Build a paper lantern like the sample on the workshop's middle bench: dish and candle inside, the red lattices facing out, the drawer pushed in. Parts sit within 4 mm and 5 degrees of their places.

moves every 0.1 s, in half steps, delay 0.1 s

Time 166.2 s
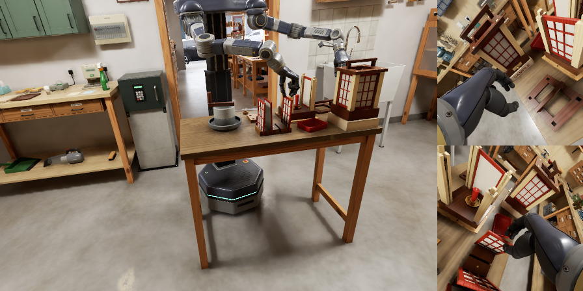C526 R582579546498600500599502514016t515531624i524562626m506562626r490540566l478539560e486518568 L671575615500600500502500600033t514478624i524429626m506429626r490460566l479461559e630514703

R496514500t500505500i500494500m500494500
Rt500505500i500494500m500494500
R498502502t500505500i500494500m500494500
Rt500502499m500497499
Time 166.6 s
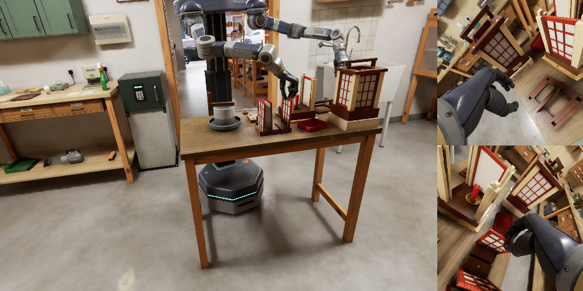C526 R582582546498600500599502514004t515536625i524555626m506555626r490540566l478539560e486519568 L671575615500600500502500600033t514478624i524429626m506429626r490460566l479461559e630514703

Rt501507497i499497498m500497497r500500499l500500499
Rt502513495i499495497m499495496r500500497l501500497
Rt502518494i498494497m499493497
R496498502t502516494m499493497r500500497l501501497
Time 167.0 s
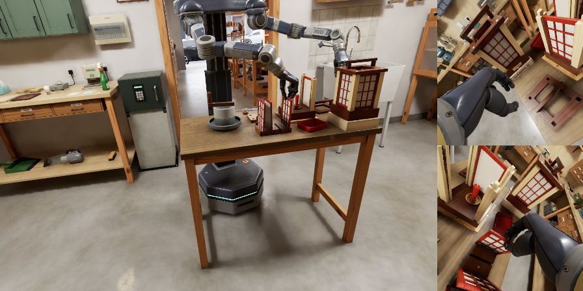C526 R582582546498600500599502514001t515537624i524554625m506554625r490540564l479539558e486520568 L671575615500600500502500600033t514478624i524429626m506429626r490460566l479461559e630514703

Rt502515495i498493497r500500497l501501497
Rr500500497
Rr500500497l500500498
R496494502r500500497l500500498
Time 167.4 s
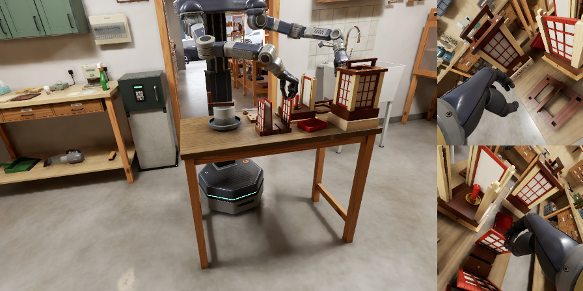C526 R582582546498600500599502514001t515538624i523554625m506554625r490540561l479540555e486520568 L671575615500600500502500600033t514478624i524429626m506429626r490460566l479461559e630514703

R496476502
R498456502r500501498l500501498e498472490
R498434502
R498418500
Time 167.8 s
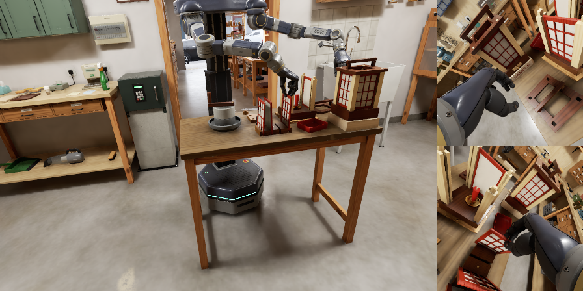C526 R582576546498600500599502514001t515538624i523554625m506554625r491540558l479540552e485515566 L671575615500600500502500600033t514478624i524429626m506429626r490460566l479461559e630514703

R496406502t501514495r499501499l500501499
R496398502e498450488
R498396504e502444490
R500396510r500501499e504446494
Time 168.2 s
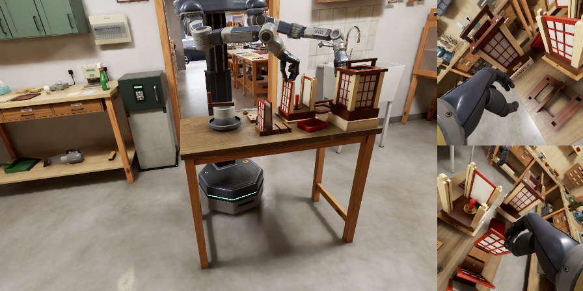C526 R581555546498600500599502514001t515538624i523554625m506554625r490541557l478541551e483504564 L671575615500600500502500600033t514478624i524429626m506429626r490460566l479461559e630514703

R502398520e508448496
R504400530e510446498
R507406546500500498500e510456500
R511416560500500496500e506458502
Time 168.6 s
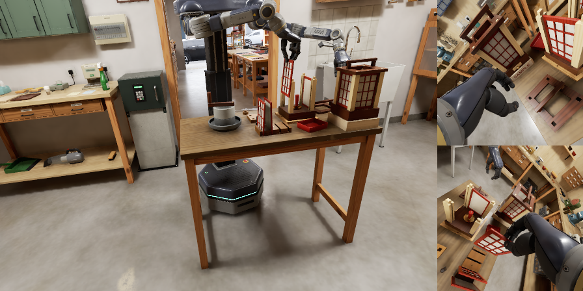C526 R583533551498600500599502514001t515538624i523554625m506554625r490542556l478541551e484493563 L671575615500600500502500600033t514478624i524429626m506429626r490460566l479461559e630514703

R515432574
R517442582502500496500
R519456590502500494500
R519470592e518476508
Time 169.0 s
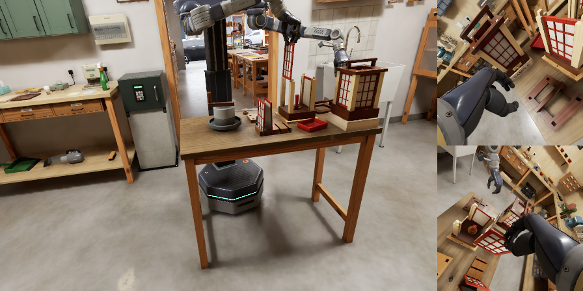C526 R587519568501600500599499514001t515538624i523554625m506554625r490542556l478541551e486486564 L671575615500600500502500600033t514478624i524429626m506429626r490460566l479461559e630514703

R519484592500500496500e520478508
R517500584500500496500e518492506
R509520556e516506504
R502532528502500498500e506516500
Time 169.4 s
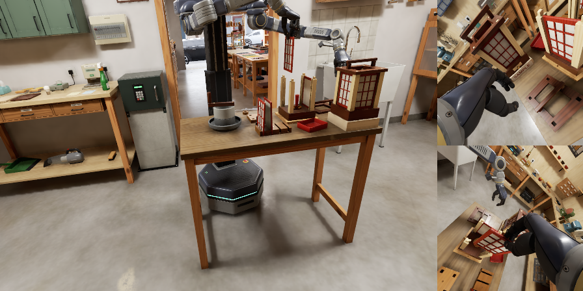C526 R591517586504600500599496514001t515538624i523554625m506554625r490542556l478541551e489483565 L671575615500600500502500600033t514478624i524429626m506429626r490460566l479461559e630514703

R498522508
hold
hold
hold
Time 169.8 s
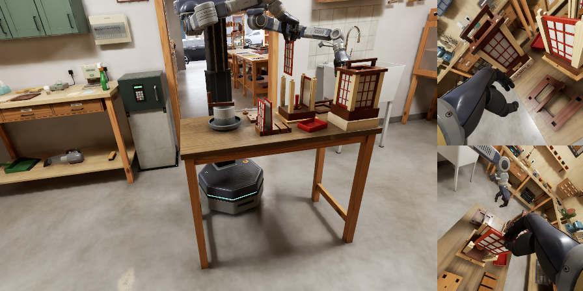C526 R592521588504600501599496514001t515538624i523554625m506554625r490542556l478541551e489485565 L671575615500600500502500600033t514478624i524429626m506429626r490460566l479461559e630514703

R496502502496498500500
R496506500494498500500
hold
hold
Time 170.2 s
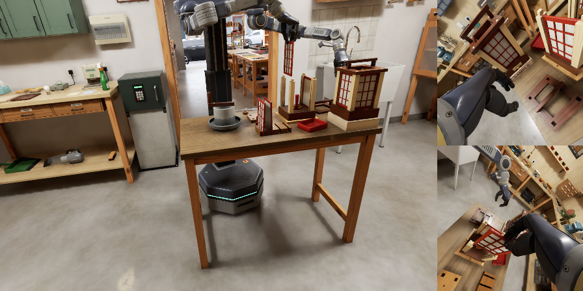C526 R592522588504600499599496515001t515538624i523554625m506554625r490542556l478541551e489485565 L671575615500600500502500600033t514478624i524429626m506429626r490460566l479461559e630514703

hold
R498500500
R498502498
R498504500
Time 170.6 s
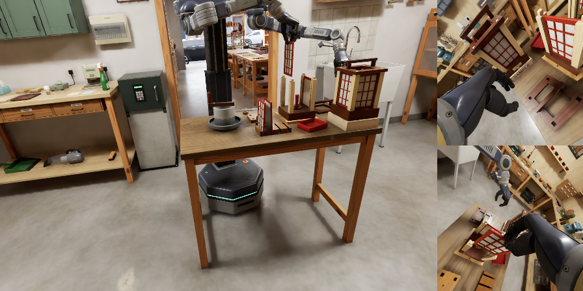C526 R592522587504600499599496515001t515538624i523554625m506554625r490542556l478541551e489485565 L671575615500600500502500600033t514478624i524429626m506429626r490460566l479461559e630514703

R496506500
R496514502
R496524502498500500500
R496528500
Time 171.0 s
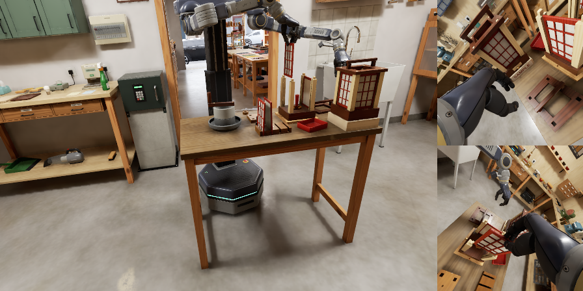C526 R592525587504600499599496515001t515538624i523554625m506554625r490542556l478541551e489487565 L671575615500600500502500600033t514478624i524429626m506429626r490460566l479461559e630514703

R496526500
R496514502
R498504502
hold
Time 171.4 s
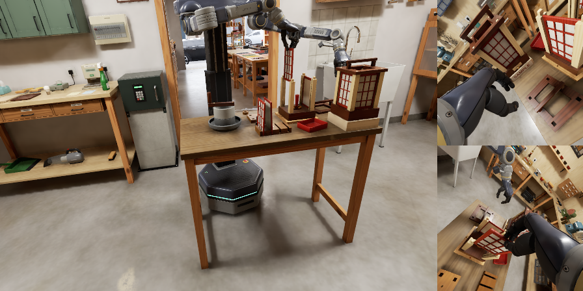C526 R592529587504600498599496515001t515538624i523554625m506554625r490542556l478541551e489489564 L671575615500600500502500600033t514478624i524429626m506429626r490460566l479461559e630514703

R496498502
R496500502
R496514502
R496530504e502508500
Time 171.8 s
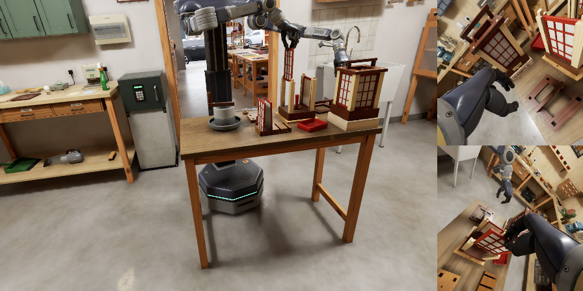C526 R592531587504600498599496515001t515538624i523554625m506554625r490542556l478541551e489490564 L671575615500600500502500600033t514478624i524429626m506429626r490460566l479461559e630514703

R496546504
R498556504500500500500
R498564504
R496564502
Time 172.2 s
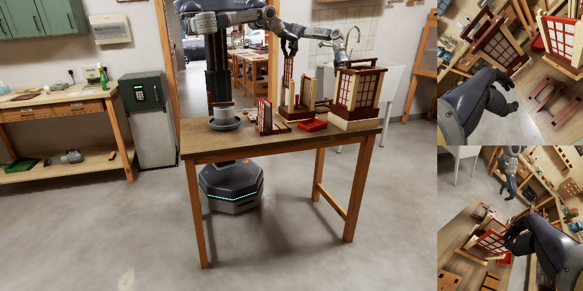C526 R592543588504600498599497515001t515538624i523554625m506554625r490542556l478541551e489496564 L671575615500600500502500600033t514478624i524429626m506429626r490460566l479461559e630514703

R496566502e500532502
R496564502e504530504
R496564502e502532504
R498564502e506534506
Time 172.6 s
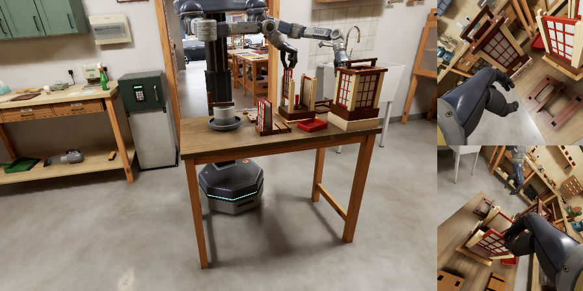C526 R592558588504600498599497515001t515538624i523554625m506554625r490542556l478541551e488503565 L671575615500600500502500600033t514478624i524429626m506429626r490460566l479461559e630514703

R498556502e504530506
R496546502e506524506
R496532502
R496520502
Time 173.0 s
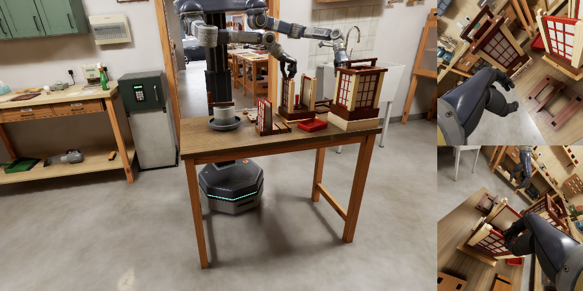C526 R592568588504600498599497515001t515538624i523554625m506554625r490542556l478541551e489508566 L671575615500600500502500600033t514478624i524429626m506429626r490460566l479461559e630514703

R496508500
hold
hold
Rm500492496r500501499
Rt501511496i499495498m500494497 L496494500t501497501i500502500m500503500
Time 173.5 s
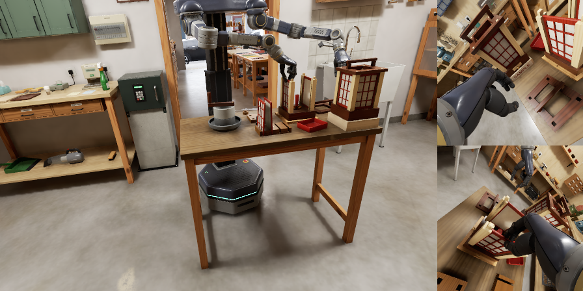C526 R592570588504600498599496515001t515538624i523554625m506554625r490542556l478541551e489509566 L671575615500600500502500600033t514478624i524429626m506429626r490460566l479461559e630514703

Rt500504499i500498499m500498499r499500500 L494472500500502500500t501495499i500503499m500503499
R498496502t500499500i500501500m499501500r500499500 L488448496500504500500t500498500i500502500m500502500
Rt500498500i500502500m499502500 L468426484498510500500e510462500
R496492502t500497500i500503500m500503500 L442418469498518500500
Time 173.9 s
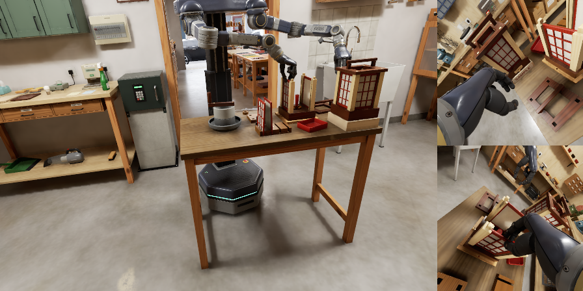C526 R592569588504600498599497515004t514536624i524555625m506555626r490542556l478541551e489509566 L668565613500600500506500600028t515474624i524432625m506432626r490460566l479461559e631509704

R494474500t500496500i500504500m500504500 L419434457500524500500
R488454498500502500500t500489500i500512500m500513500r500498503l500500503 L403458447500530500500e512480474
R454446489500506500500t500481500i500518500m500519500r500499506l500499503 L397478441500534500500e515488460
R416448481502512502500t501483500i500519500m500519500r500499505l501498506 L393490441500534500500e515496452
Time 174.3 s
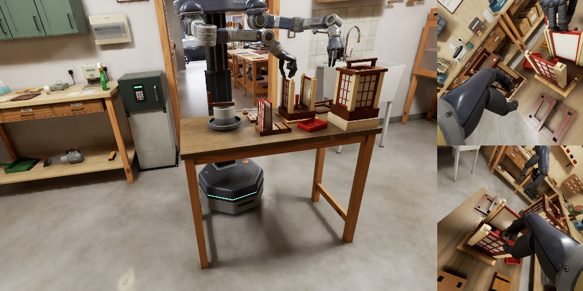C526 R588561587504600498599497513027t514526624i524567625m506568626r490540559l478541553e484504564 L649555602500600500528500596028t515475624i524432626m506432626r490460566l479461559e634504699

R390460475502518502500e398470481 L391494439500534500500e515504442
R378474472502520502500r500500502l500500503e386478489 L391496441498534500500e513504434
R374484470502518502500t500498500r500500502l500500502e382488501 L393498441498534500500e509506430
R376488470502518502500r500500502l500500502e378490512 L393498441500534500500e507504422
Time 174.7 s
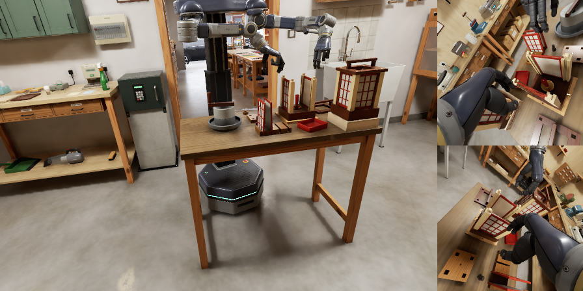C526 R563555580503600499600497499050t515515624i524579625m506579626r490540563l478540558e459500561 L626555588500600500552500586028t515475624i524432626m506432626r490460566l479461559e637504686

R376492472502520502500r500500502e376488524 L393498441500534502500e503502414
R376492472502520502500r500500502e376490536 L395498441498534502500e497502410
R376494470500518502500r500500502e379492550 L395498441498534500500e491502406
R378498470500518504500e385494563 L393496441498532500500e483502398
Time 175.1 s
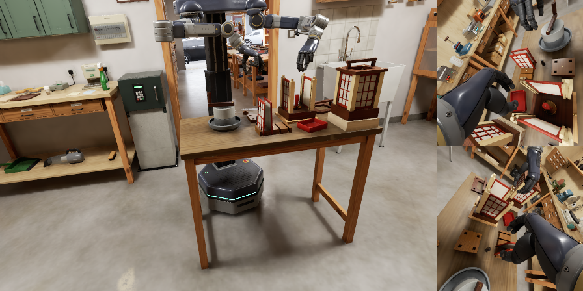C526 R536553573502600499599498484050t515514624i524579625m506580626r490540565l479540559e431497570 L603555574499600500572501569028t515475624i524432626m506432626r490460566l479461559e636504666

R384508475502518502500e397498571 L393496441498532500500e473502394
R396518477502516502500 L395498443500534500500e465500396
R428530485502512502500 L395498443500534500500e455502395
R462536492 L397498441498534502500e443504393
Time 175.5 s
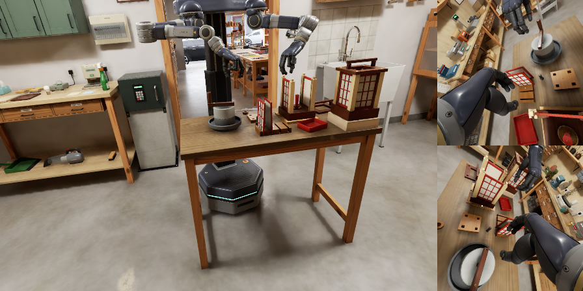C526 R514557568501600500596499472050t515514624i524579625m506580626r490540566l479540559e412498584 L579554561499600500588501548028t515475624i524432626m506432626r490460566l479461559e629504643

R486524496500502502500 L399504441498534502500e433504399
L401512443498532500500e423506405
L407524449498530500500e415510411
L415540455500526500500e411520427
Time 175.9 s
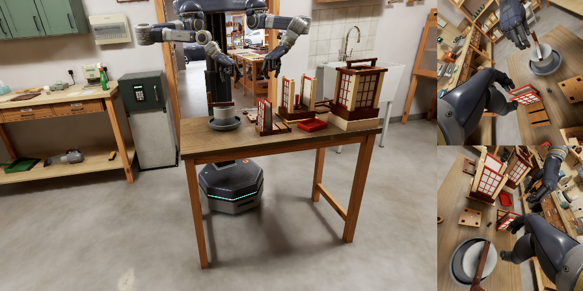C526 R513560567500600500596500472050t515514624i524579625m506580626r490540566l479540559e411499586 L557557547499600500597501525028t515475624i524432626m506432626r490460566l479461559e613505622

L434560467500520502500e421528447
L458576479498514500500
L482568492498506500500
L496550500498502500500
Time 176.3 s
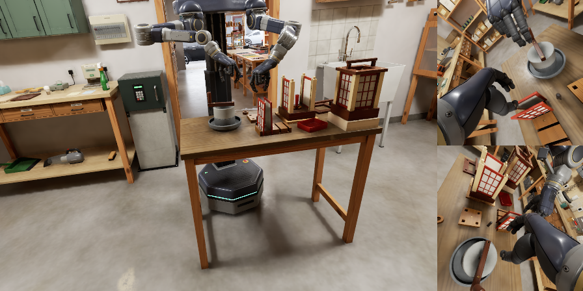C526 R512560567500600500596500472050t515514624i524579625m506580626r490540566l479540559e411499586 L547572541498600500599501514028t515475624i524432626m506432626r490460566l479461559e599512614

L502526502
hold
hold
hold
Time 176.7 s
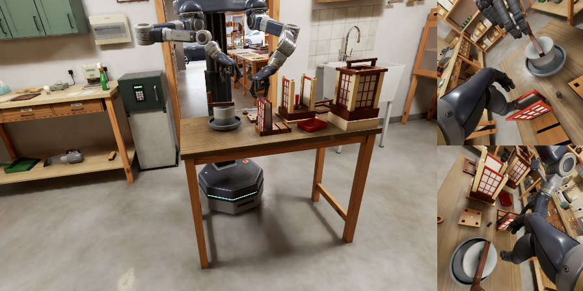C526 R513560568500600500596500472050t515514624i524579625m506580626r490540566l479540559e411499586 L547576541498600499599502514028t515475624i524432626m506432626r490460566l479461559e598514614

hold
L502498504
R504500504 L504498504
L504498504
hold
